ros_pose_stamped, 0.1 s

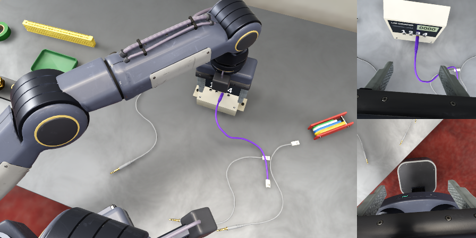R 376 -19 319, 0 0 -100, 0 -100 0, 110. L 680 212 155, 0 1 -100, 65 -76 0, 81. Camera 437 -50 787, 18 37 -91, 86 -51 -4
right_pose: {position: {x: 0.3762, y: -0.0190, z: 0.3194}, orientation: {x: 1.000, y: 0.000, z: -0.001, w: 0.000}}
right_gripper: {position: 0.1100}
left_pose: {position: {x: 0.6797, y: 0.2117, z: 0.1554}, orientation: {x: -0.938, y: -0.346, z: -0.002, w: 0.002}}
left_gripper: {position: 0.0810}

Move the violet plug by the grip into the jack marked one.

left_pose: {position: {x: 0.6802, y: 0.2116, z: 0.1545}, orientation: {x: -0.938, y: -0.346, z: -0.002, w: 0.002}}
left_gripper: {position: 0.0730}
